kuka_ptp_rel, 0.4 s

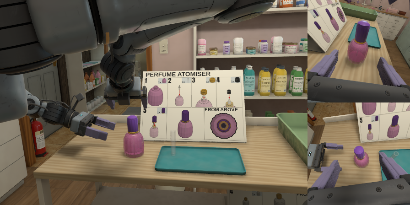R joints 101 28 -108 127 -42 -38 -46, 455 41 208, 56 50 -66, 67 -74 0, 94. L joints 70 69 -122 117 23 4 -120, 453 162 90, 57 -76 -31, -80 -60 0, 94. Torso joints 756. Base. Camera -92 -607 420, 69 68 -24, 69 -72 -4

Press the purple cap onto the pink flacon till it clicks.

END
